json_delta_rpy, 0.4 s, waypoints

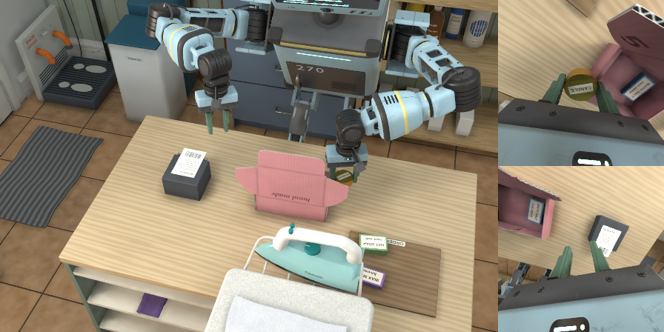R 528 -236 253, 14 1 -99, 53 -85 7, 34. L 506 134 113, 0 0 -100, 32 -95 0, 55. Base. Camera 1638 224 1363, -65 -22 -73, -28 96 -4

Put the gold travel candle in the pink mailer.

{"right": {"position": {"x": 0.1, "y": -0.2, "z": 0.1}}, "left": {"position": {"x": -5.3, "y": -90.3, "z": -11.1}, "rotation": {"roll": -0.1, "pitch": 0.5, "yaw": -15.0}, "grip": 0.48}, "base": {"forward": -0.1, "left": 0.0, "turn_left": 0.0}}
